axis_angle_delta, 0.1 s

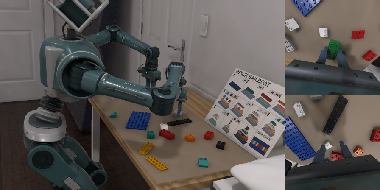R 459 -129 84, 0 1 -100, 83 -56 -1, 46. L 447 177 87, 1 0 -100, -33 94 -1, 31. Base. Camera -66 -1416 650, 27 91 -33, 96 -27 5

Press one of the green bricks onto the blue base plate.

right position: 3.8 -3.1 0.0; rotation: 0.01 0.01 -1.00 3.3
left position: -2.3 -4.3 0.1; rotation: 0.00 0.00 1.00 9.0; gripper: 2.1
